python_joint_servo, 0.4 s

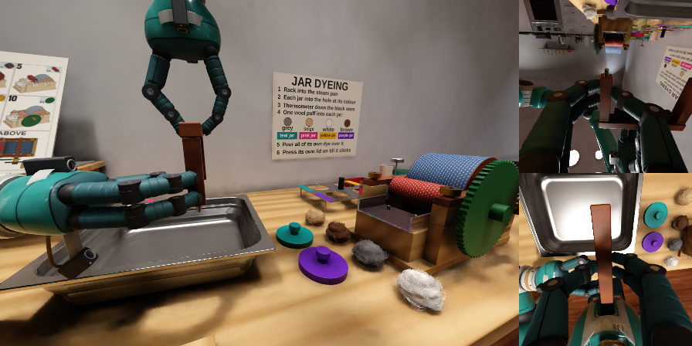R joints 116 37 -81 77 -70 94 -23, 484 -21 1103, 1 -4 -100, -4 -100 4, 16, tips 0 -18 145, 12 15 146, -12 15 146. L joints 34 30 -20 102 -62 58 23, 419 -8 1031, -4 -100 5, 100 -4 1, 9, tips 0 14 145, 12 -13 146, -12 -13 146. Torso joints 479. Base. Head -17 12. Camera 197 -28 1088, 94 -29 -20, -30 -96 0
right.servo_j([2.031, 0.639, -1.419, 1.345, -1.225, 1.648, -0.401])
right.gripper.move(0.016)
right.move_thumb(0.000, -0.018, 0.145)
right.move_index(0.012, 0.015, 0.146)
right.move_middle(-0.012, 0.015, 0.146)
left.servo_j([0.594, 0.525, -0.344, 1.780, -1.074, 1.019, 0.407])
left.gripper.move(0.009)
left.move_thumb(0.000, 0.014, 0.145)
left.move_index(0.012, -0.013, 0.146)
left.move_middle(-0.012, -0.013, 0.146)
torso.move(0.479)
base.move(0.000, 0.000, 0.000)
head.move(-0.301, 0.202)

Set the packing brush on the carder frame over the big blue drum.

right.gripper.move(0.001)
right.move_thumb(0.000, 0.011, 0.130)
right.move_index(0.012, -0.008, 0.136)
right.move_middle(-0.012, -0.010, 0.135)
left.servo_j([0.594, 0.525, -0.345, 1.780, -1.075, 1.020, 0.406])
left.move_thumb(0.000, 0.015, 0.145)
left.move_index(0.012, -0.014, 0.147)
left.move_middle(-0.012, -0.014, 0.146)
